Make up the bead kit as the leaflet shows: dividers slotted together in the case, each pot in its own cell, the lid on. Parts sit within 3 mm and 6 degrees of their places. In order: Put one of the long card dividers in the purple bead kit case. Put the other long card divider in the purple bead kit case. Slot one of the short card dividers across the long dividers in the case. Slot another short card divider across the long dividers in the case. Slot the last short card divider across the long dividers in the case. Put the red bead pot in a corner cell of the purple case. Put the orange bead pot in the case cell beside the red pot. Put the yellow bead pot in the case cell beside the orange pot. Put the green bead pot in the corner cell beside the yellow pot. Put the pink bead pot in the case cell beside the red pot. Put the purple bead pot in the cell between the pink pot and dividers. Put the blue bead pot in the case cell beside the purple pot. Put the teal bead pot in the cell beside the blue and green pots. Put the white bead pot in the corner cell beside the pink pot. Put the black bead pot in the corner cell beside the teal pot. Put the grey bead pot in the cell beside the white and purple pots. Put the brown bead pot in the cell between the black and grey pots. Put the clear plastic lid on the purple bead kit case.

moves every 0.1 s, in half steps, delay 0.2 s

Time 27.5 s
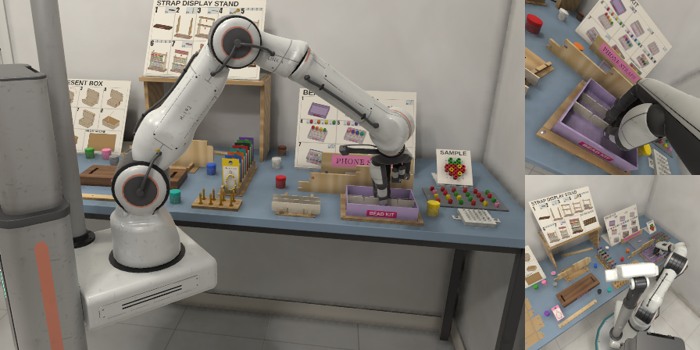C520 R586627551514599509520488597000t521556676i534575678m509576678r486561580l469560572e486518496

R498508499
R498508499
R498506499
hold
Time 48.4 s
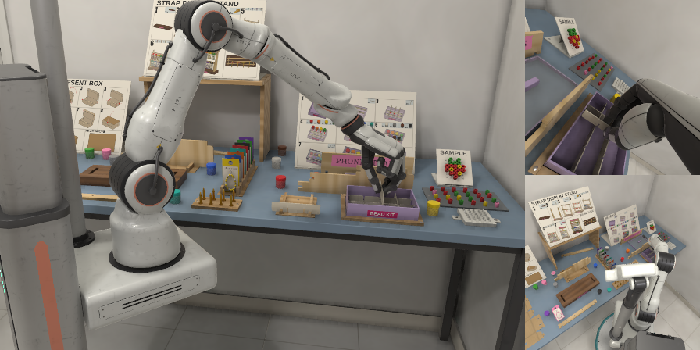C520 R587621557508600500599492488000t521556676i534576678m509575678r486560580l469559572e470511508

R498510499
R498510499
R498510499
R498508499
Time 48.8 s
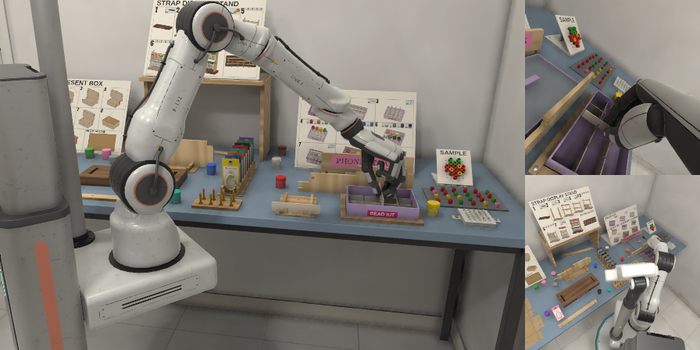C520 R587623557509600500599491488000t521556676i534576678m509575678r486560580l469559572e470511509

R499510497
R499510497
R498510499
R498508499
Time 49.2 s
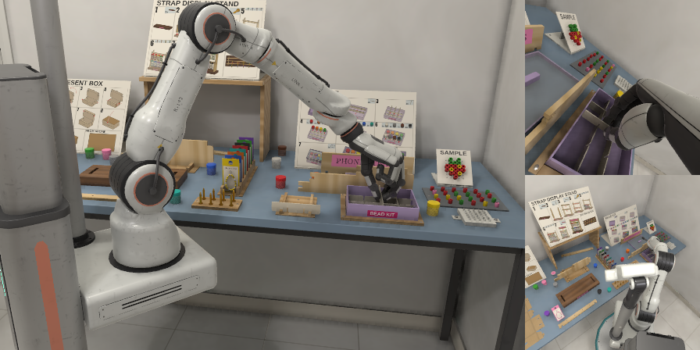C520 R587626557509600500599492488000t521556676i534576678m509575678r486560580l469559572e471512509

R498510499
R498510499
R498510499t499506498m500497499r499501499
R499508497
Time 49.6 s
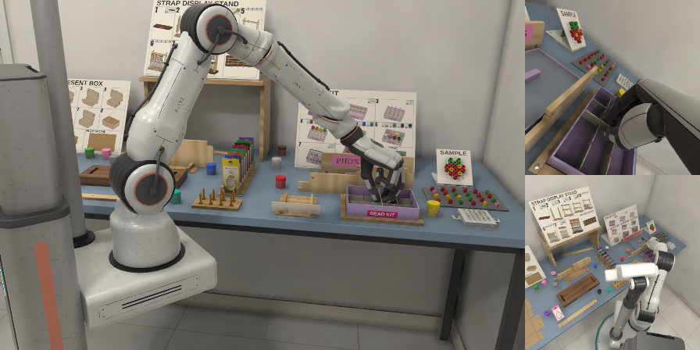C520 R587628557509600500599491488000t521556676i534576678m509575678r486560580l469559572e472512510

R499506497
R500504500
hold
hold
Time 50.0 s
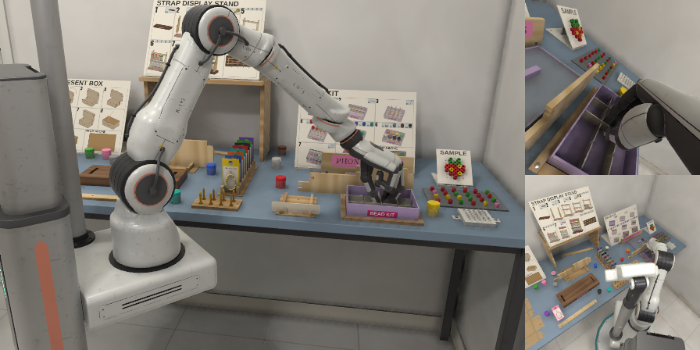C520 R587630557509600500599491488000t521556676i534576678m509575678r485561579l469559572e473513510

Rt500505498i499498499m500498499
Rt500502500i500499500m500499500
Rt500499500i500501500m500501500
Rt500499500i500501500
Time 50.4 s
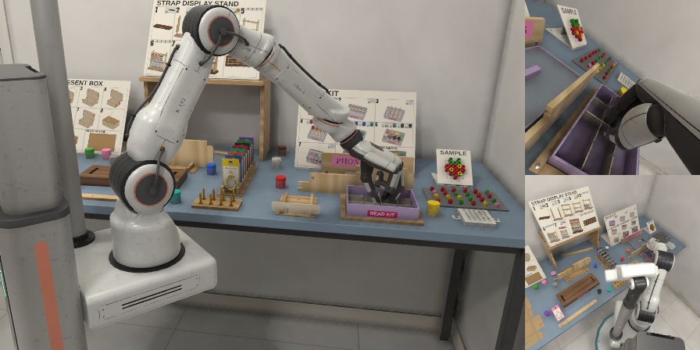C520 R587630557509600500599491488000t521556676i534576678m509575678r485561579l469559572e473513510

Rt500498500i500502500m500502500
Rt500498500i500503500m500503500
Rt500497500i500504500m500504500
Rt500499500i500504500
Ri501504500m500501500
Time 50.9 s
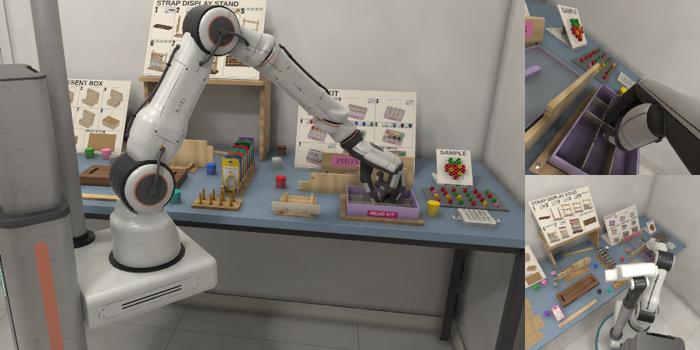C520 R587630557509600500599491488005t521553677i533579678m509579678r485561579l469559572e473513510

Rr501500500l499500500
R499496497i501502501
R498478499
R498456499
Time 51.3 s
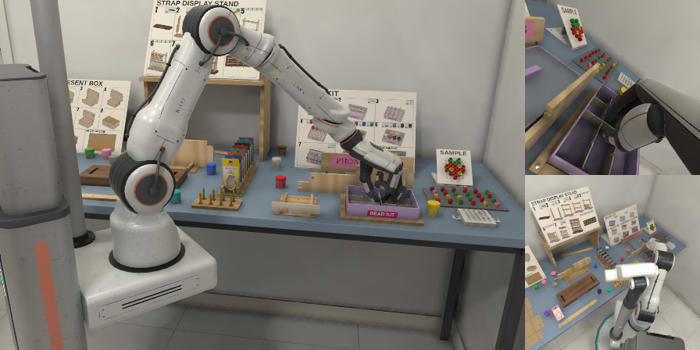C520 R587630557509600500599491488008t521552677i534582678m509580678r486561579l468559572e473513510

R494440499500508500500r499500500l501500500
R490434497499516502500i499499500m500502500r499499502l501500502
R477444496499526502500t500499500r499499505l502497507
R463460496501534503500m500501500r500496507l501498505
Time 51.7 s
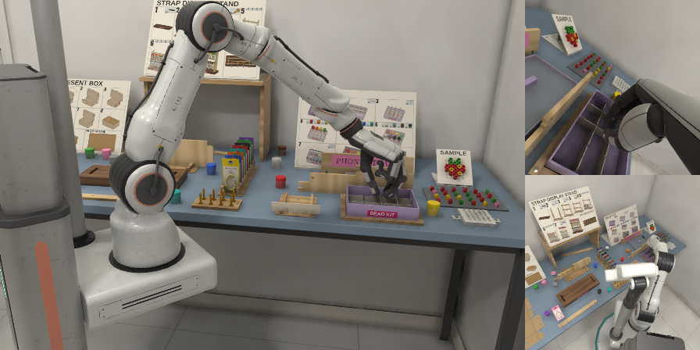C520 R586619556509600499598491482008t521552677i534583678m509581678r486560580l468559572e469510508

R452476495501536503500t501499500i500499500r500498508l501498507
R450482494500536504500r500500505l500500504
R447488492500536504500r500501505l500500504
R447492492498536503500r500500503l501500502
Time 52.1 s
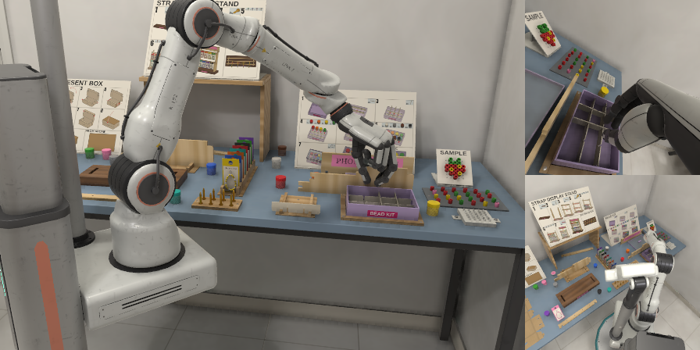C520 R576612555507600498590493456009t521551677i534582678m509582678r486558589l469556581e464509509

R444496492498536503500r500500503l501500502
R444496492501536503500r500499502l501499501
R445496491501538503500l501499501
R445498491500538504500l501499501
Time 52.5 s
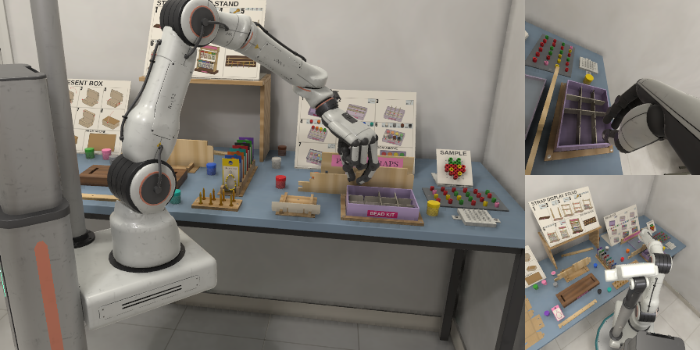C520 R565611554506600497575494434009t521551677i534581678m509582678r486558593l469556584e461508510

R447500492501536505500
R445500491501538505500
R445500491501538503500
R445502491501536503500
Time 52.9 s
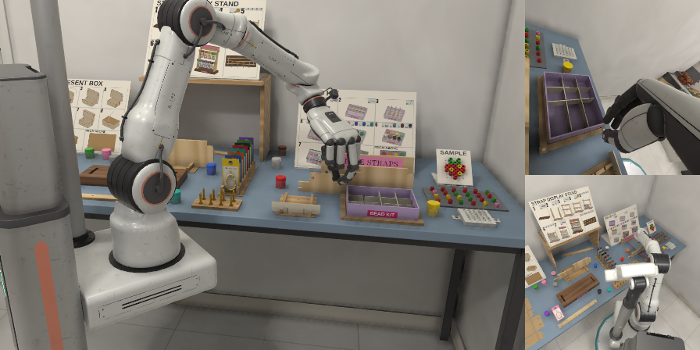C520 R553610552503600497553496415009t521551677i534581678m509582678r486557594l470555584e460508512

R445504491501536503500
R445504491502538504500
R445508491502538504500
R445510491501536503500
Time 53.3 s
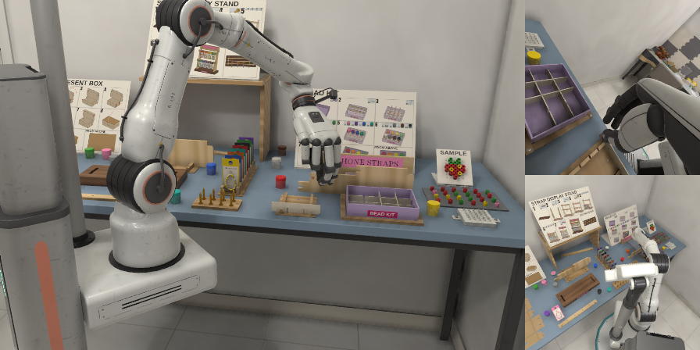C520 R541611551502600498528498404009t521551677i534581678m509582678r486557594l470555584e459508513

R448514490501536503500
R450520491502538504500
R459528490502536504500
R472534493501532503500
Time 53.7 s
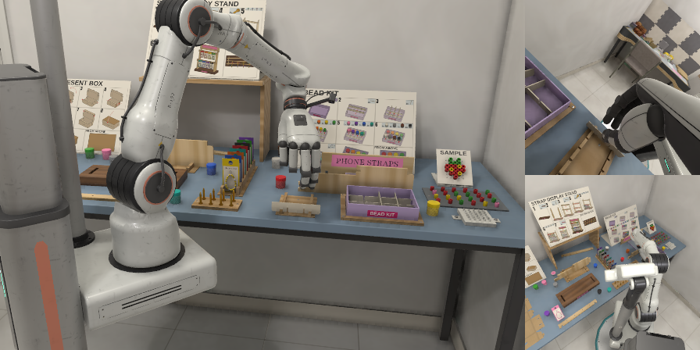C520 R530614549501600499500499400009t521551677i534581678m509582678r486557594l470555584e459509513

R484538495501520503500
R495536497501510503500
R499520497
R499506497500500500500
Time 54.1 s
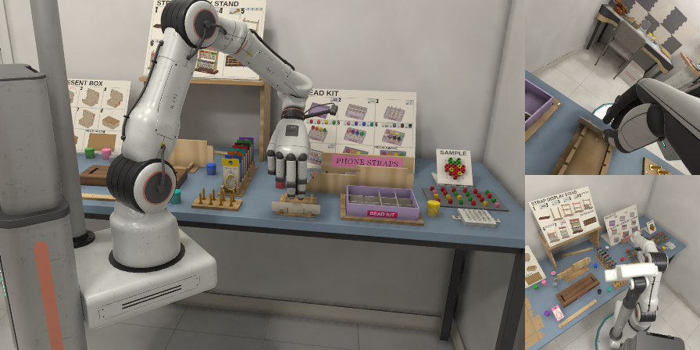C520 R526622549500600500484500401009t521551677i534581678m509582678r486557594l470555584e462510516

hold
hold
R498504499500498500500
R498514499500496500500
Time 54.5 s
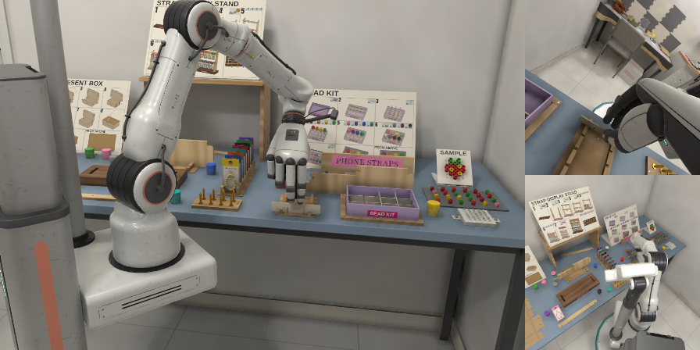C520 R526623549500600500484500401009t521551677i534581678m509582678r486557594l470555584e463511516

R498522496
R499524497
R499520497
R499514497
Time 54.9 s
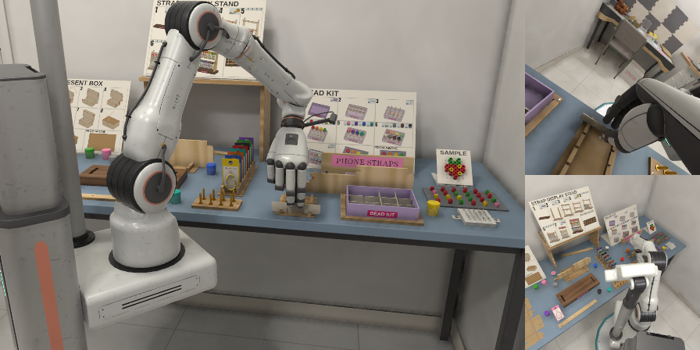C520 R525627548500600500485500401009t521551677i534581678m509582678r486557594l470555584e464511517

hold
hold
hold
Rt500505500i500494500m500494500
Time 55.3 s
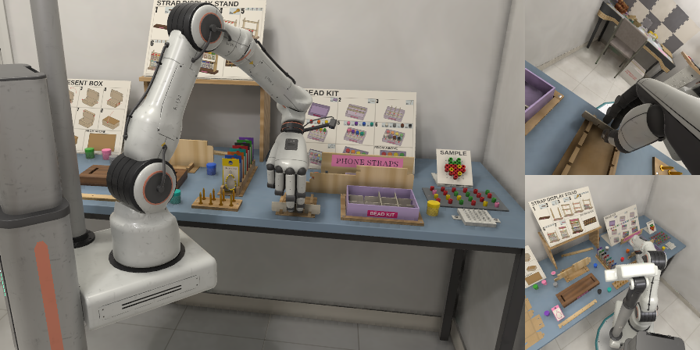C520 R525629548500600500485500401009t521551677i534581678m509582678r486557594l470555584e464512518

hold
Rt500505500i500493500m500494500
Ri500496499m500496499
Rt500504499m500498499r500500499
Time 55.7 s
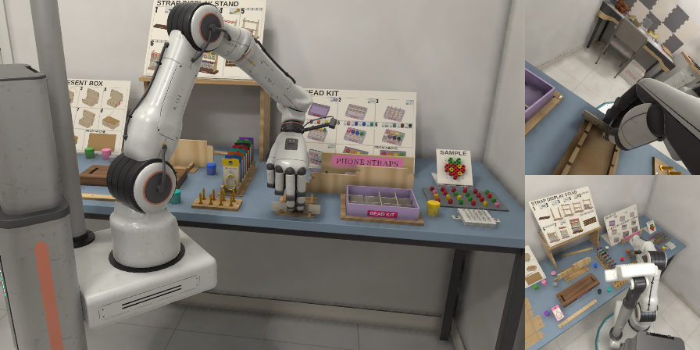C520 R525629548500600500485500401000t522555677i534576679m509576679r486557594l470555584e464512518

Rt501508497i499497498m500498498r500500496l500501497
R500490500l501501496
R500474500t501508497i498495498m499496498r500500496l501501496
R499458497500496500500r500500496l501501496
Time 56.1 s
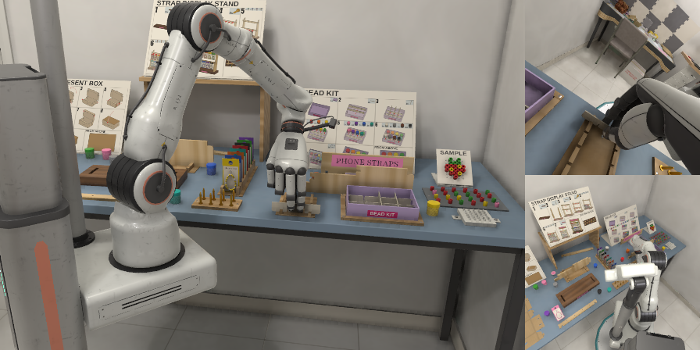C520 R525629548500600500485500401000t522556676i534576678m509576678r486557591l470556582e464512517

R501450498500490500500r500500496
R509452501500482500500r500501496l500501497
R520458502498472499500t501508498r500501496l500501497
R530466504497466501500
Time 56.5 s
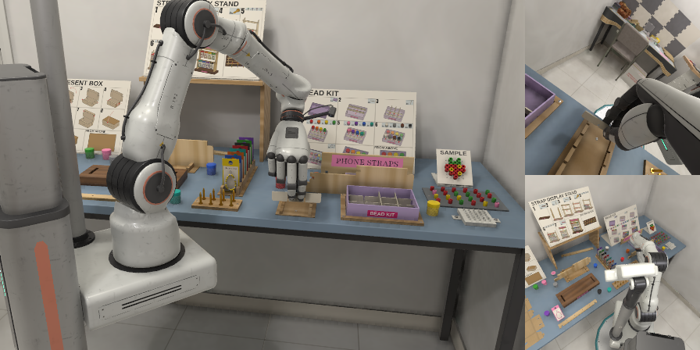C520 R526619549500600500493500400000t521556676i533575678m509575678r486557586l470557577e460509514

R535476507497464501500r500501496l500501497
R540482507498464499500
R540484507499466497500
R543486507499466497500r499502498l500501499
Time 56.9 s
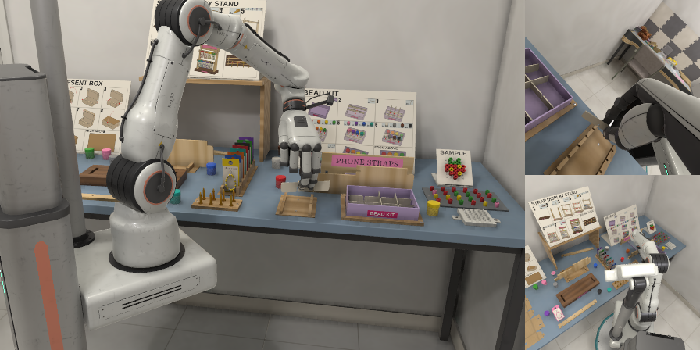C520 R534613550499600498520498402000t521556676i533575678m509575678r486558581l469559573e459508513

R543488507501464498500
R544490508501464498500
R544492508499464497500
R543494507499466497500
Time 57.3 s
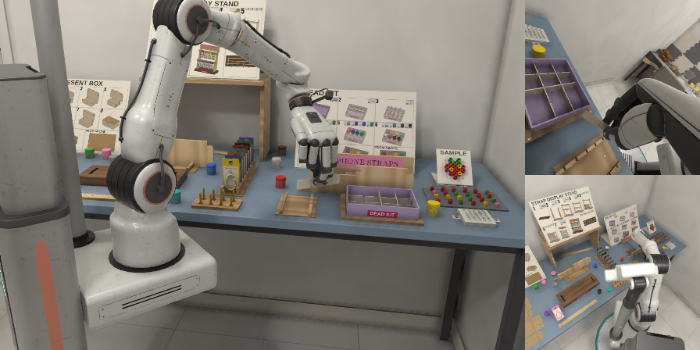C520 R544611552500600498546498411000t521556676i533575678m509575678r486560580l469560572e458508511

R543492507499464497500
R543494507499464497500
R544496508500466496500
R544496508502466497500
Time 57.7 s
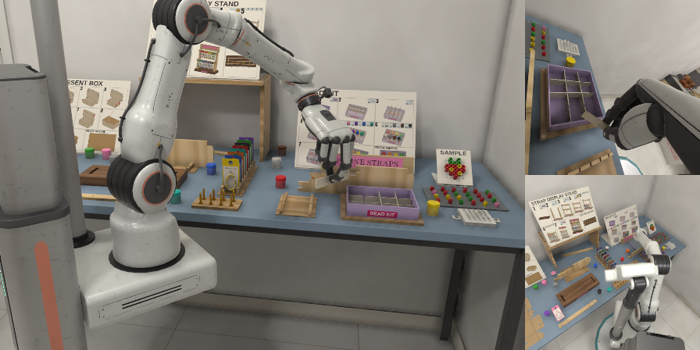C520 R554610554501600497568497427000t521556676i533575678m509575678r486560580l469560572e458507510

R544496508501464498500
R543498507502464497500
R543502507502466497500
R543506507500466496500
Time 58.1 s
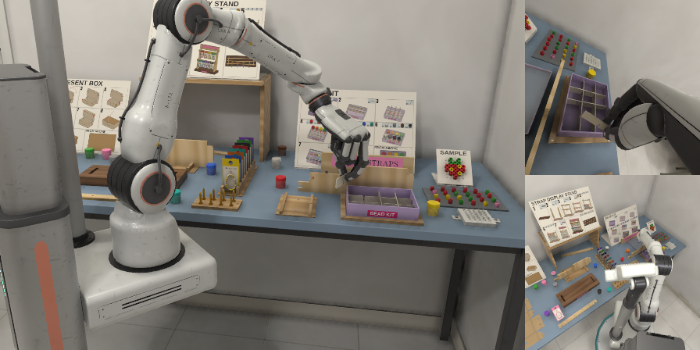C520 R564610556502600497585497448000t521556676i533575678m509575678r486560580l469560572e459507508

R542512508500464496500
R535518507502466497500
R526524504502470497500
R513530501502476497500
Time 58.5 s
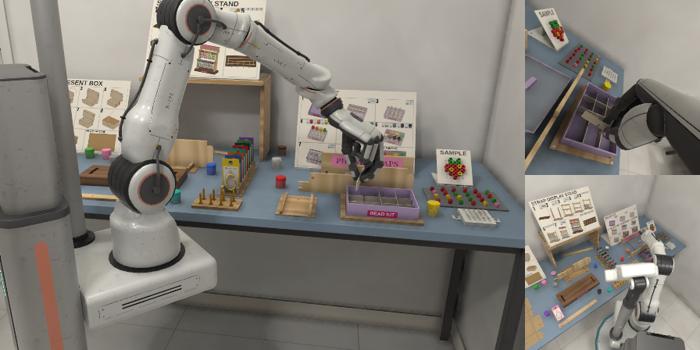C520 R573612558504600497596496472000t521556676i533575678m509575678r486560580l469560572e461508507

R504532498503486499500
R498524499
R498512499
R498502499501500498500
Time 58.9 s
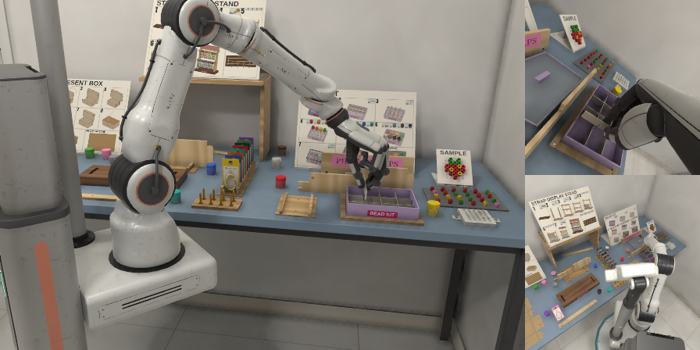C520 R575619559504600498599496484000t521556676i533575678m509575678r486560580l469560572e463508507

hold
hold
R501500498
R501504498
R500506500
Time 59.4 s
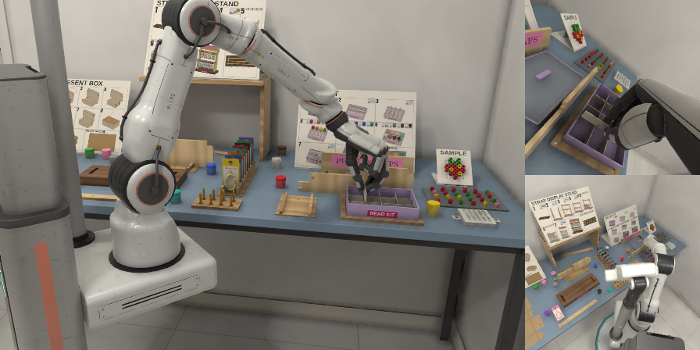C520 R575619559505600499599495484000t521556676i533575678m509575678r486560580l469560572e463508507

R498508499
R498508499
R499508497
R498510499
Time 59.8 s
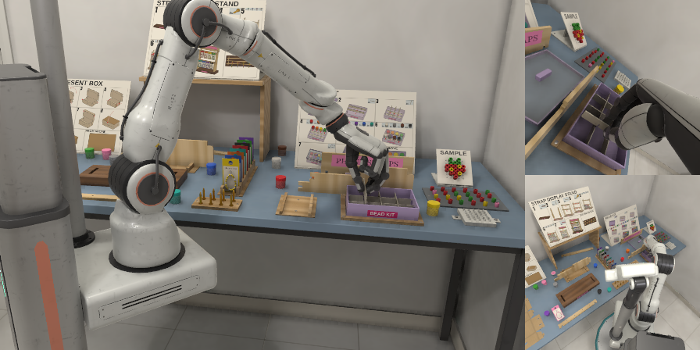C520 R575621559505600498599495484000t521556676i533575678m509575678r486560580l469560572e464509508

R498510499
R498510499
R499510497
R499510497
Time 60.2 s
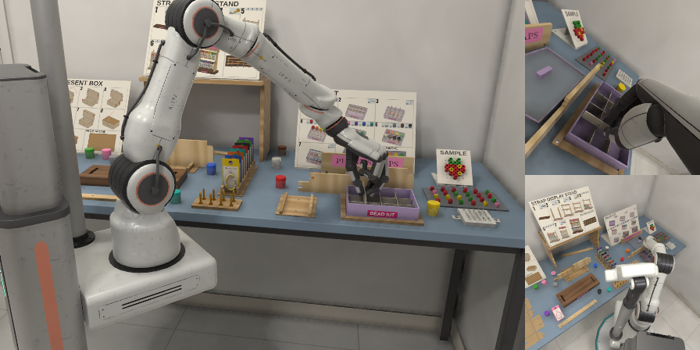C520 R575623559505600499599495484000t521556676i533575678m509575678r486560580l469560572e465509508

R499510497
R498508499
R498508499
R498508499
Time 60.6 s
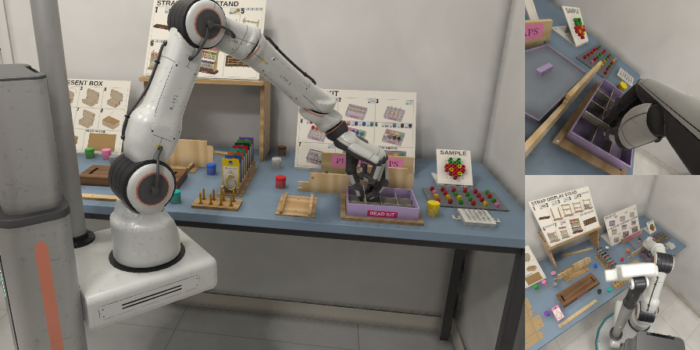C520 R575626559505600498599495484000t521556676i533575678m509575678r486560580l469560572e466510509

R498510499
R499510497
R499510497
R498506499
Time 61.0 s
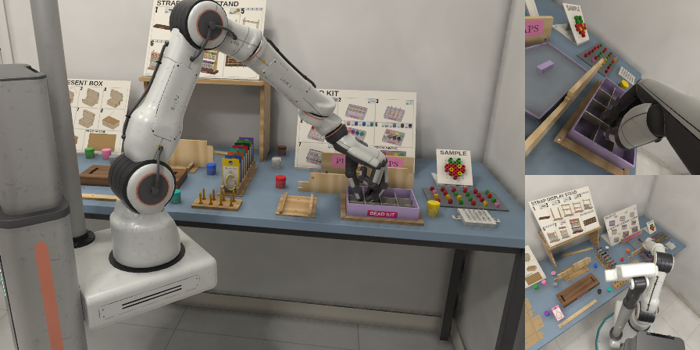C520 R575629559505600499599495484000t521556676i533575678m509575678r486560580l469560572e467510510

R498504499
hold
hold
hold
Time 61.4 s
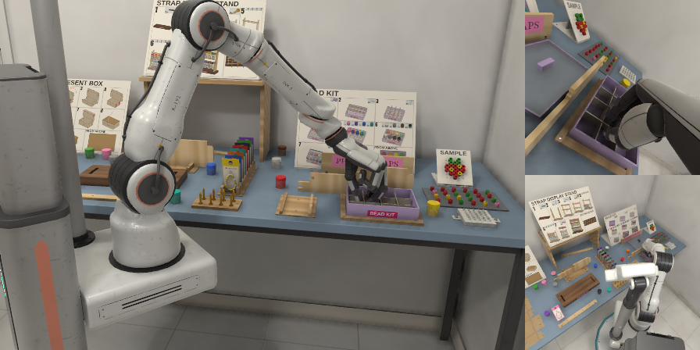C520 R575630559505600499599495484000t521556676i533575678m509575678r486560580l469560572e468511510

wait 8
Rt500508498i499496499m500497499r500501499
Rt500504499i500498500m500498500r500501500
Rt500499500i500500499m500500499r500499500
Ri500501500m500501500r500499500
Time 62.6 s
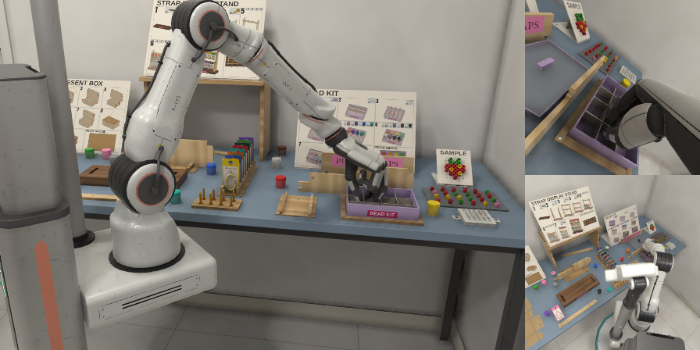C520 R575630559505600499599495484000t521556677i534576679m509576678r486560579l469560572e468510510

Rt500498500i500502500m500502500
Rt500498500i500503500m500503500
Rt500497500i500504500m500504500
Ri500504500
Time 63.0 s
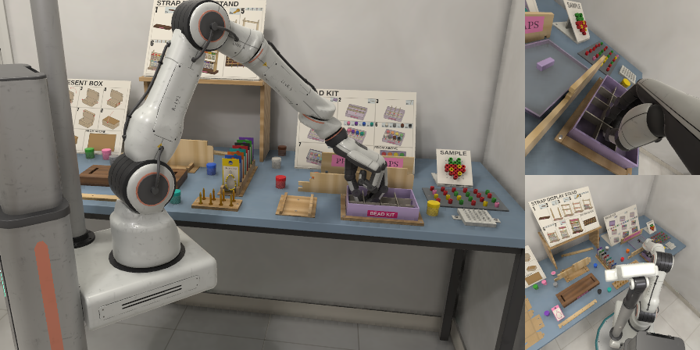C520 R575630559505600499599495484003t521554677i534577678m509578678r486559580l469560572e468511510

hold
hold
hold
R498488499
R498474499
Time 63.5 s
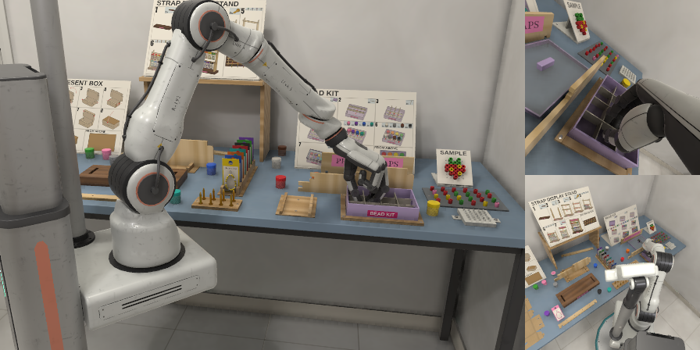C520 R575630559505600499599495484008t521551677i534581678m509581678r486559580l469560572e468511510

R498458499i500499500
R499448497i500501500r500499502l500499502
R493448503i500501500m500501500r500498508l501497507
R482458510l501498504
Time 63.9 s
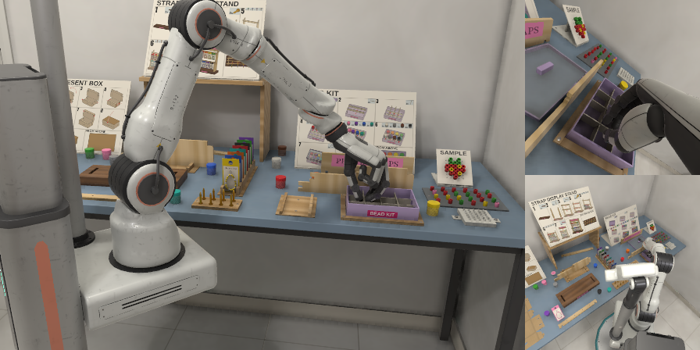C520 R575624559505600499599495484008t521551677i534581678m509581678r486559580l469560572e464509508

R475470515l501498506
R476480513r500500503l501499506
R483488509r500500503l501499506
R493494503500500500500r500500503l500500503
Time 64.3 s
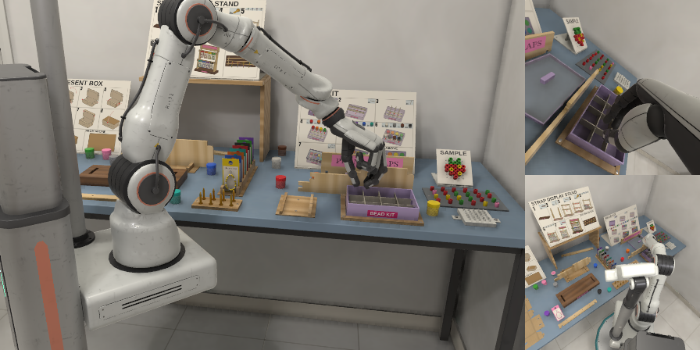C520 R572616561505600499599495484009t521551677i534582678m509582678r486557588l469556580e460507506

Rr500500503l500500501
R498500499r500500503
hold
Rt500497500i500504501m500499499
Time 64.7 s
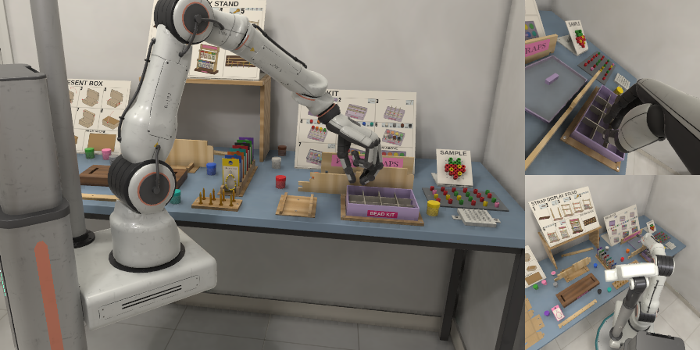C520 R570615562505600498599494484009t521551677i534582678m509582678r486557592l469556584e460507506

R499498497t500482503i500522504m499488488
Rt500459504i498543504m498476462
Rt501449500i494551499m500482443
Rt500454495i489541494m501494451
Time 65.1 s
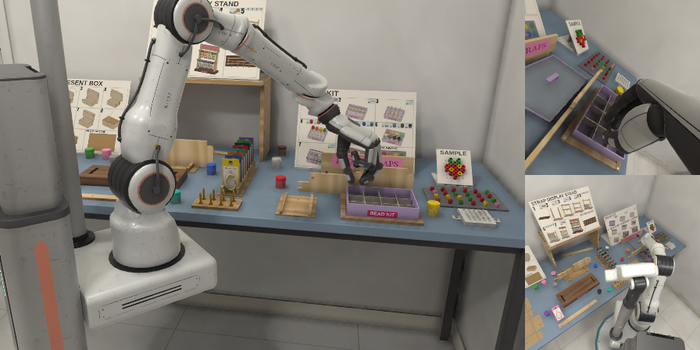C520 R570615562505600498599495484025t521539679i534598682m508572668r486557593l469556584e460507506

Rm502504470
Rt500488497i494508497
Ri498503499
Ri499499500
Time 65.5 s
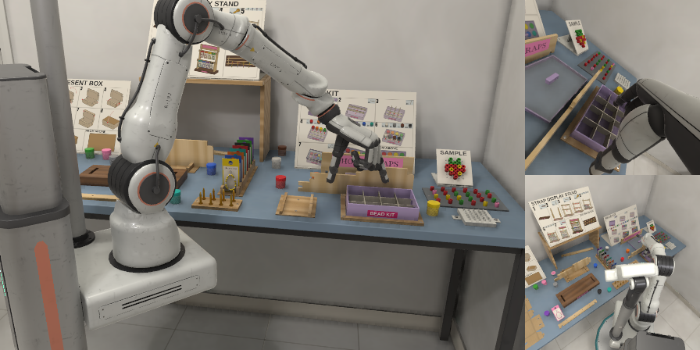C520 R570615562505600498599495484096t521486676i523646677m509561607r486557593l469556584e460507506

R495498501500498500500t500506501i500493501
R490496506500496500500t500511501i500489501
R483494509500494500500t500514501i500492500
R477494512500492500500t500513500i500493498
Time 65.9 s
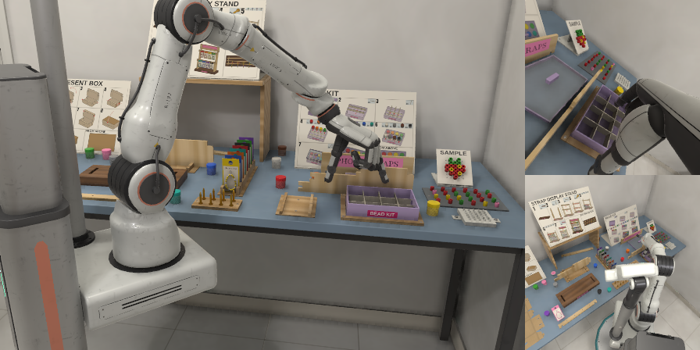C520 R570615563505600498599495485090t521489676i522639679m509562605r486557593l469556584e459507506

R469492517500490500500t500512500i500492499
R465490519500488500500t500512500i500489500
R460492520502486501500t500512500i500487500
R459490522502486501500t500511500i500488500
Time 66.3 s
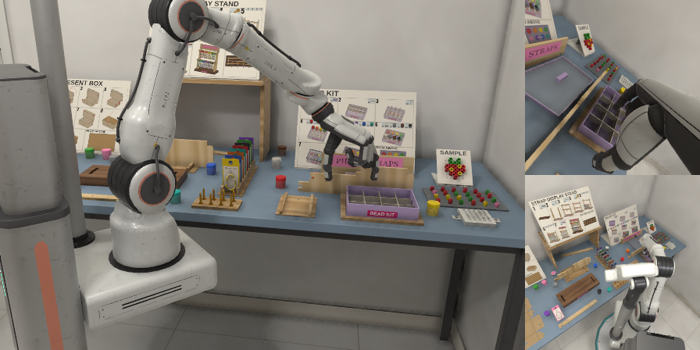C520 R564614566506600498600494492067t522506677i522627678m509562605r486557593l469556584e455505504

R458492524502486501500t500509498i500488492
R457490526500484500500t500509492i500488484
R457492526499484502500t501510485i502489481
R459492527502484501500t500506488i502490488
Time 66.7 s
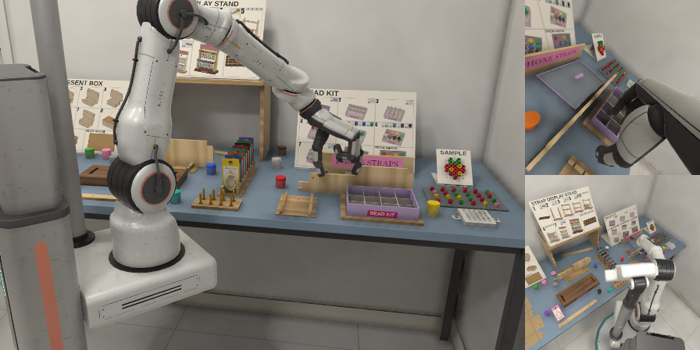C520 R555612572506600500600494503044t522520675i522609673m509562605r486557593l469556584e450504501

R459496527502484501500t500503492i501497495
R457496526502484501500t501506492i500498499
R458498528501484503500t501505493i500498499
R459500527501484503500
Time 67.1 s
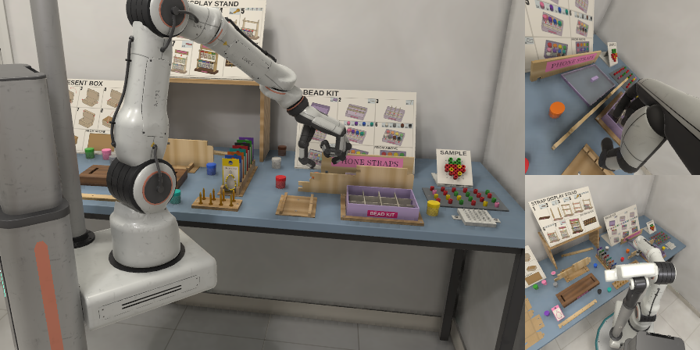C520 R546611578506600500599494515029t522529661i524598657m509562605r486557593l469556584e446503499

R459502529502484501500t501502499
R459502529502484501500i500499500
R458504528501482503500t501502500
R460504528500482500500t500503500i500499500
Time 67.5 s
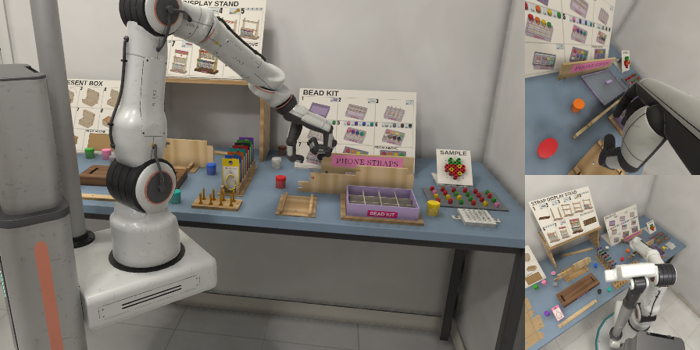C520 R537611585506600501596494527023t523534655i524596656m509562605r486557593l469556584e444503498

R460506528502484501500t500505499i500497499m500500496r500500497l501500498
R459508529501484503500t500501500i500500501m500501500r500500501l501500500
R460512528501484503500i500501500m500500501
R464516525502484501500
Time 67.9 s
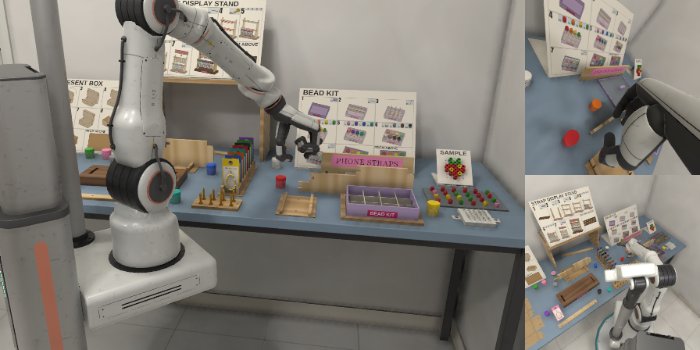C520 R528613592505600502592495539018t524539654i524594656m509562603r486557592l470556583e443503498

R469520521502486501500
R475522518502488501500
R481524512502488501500
R486526508502488501500
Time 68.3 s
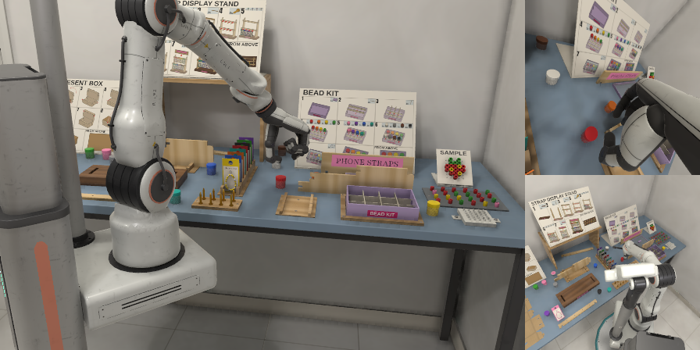C520 R521617597505600502587495550020t524537655i524596656m509562605r486557594l470556584e443503499

R491526504502492501500
R497524501
R498520499500498500500
R499516497
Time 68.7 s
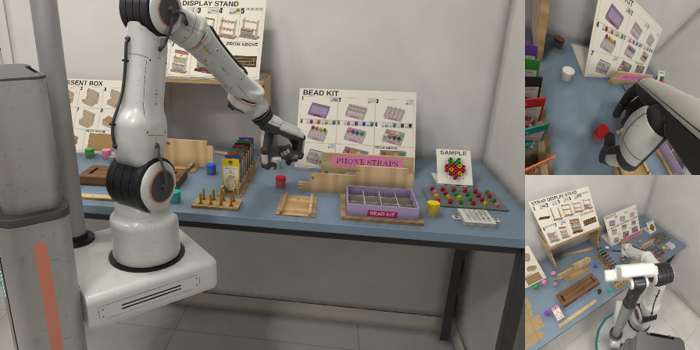C520 R518623599504600503583495556020t524537655i524596656m509562605r486557594l470556584e445503502

R502510497
hold
hold
hold
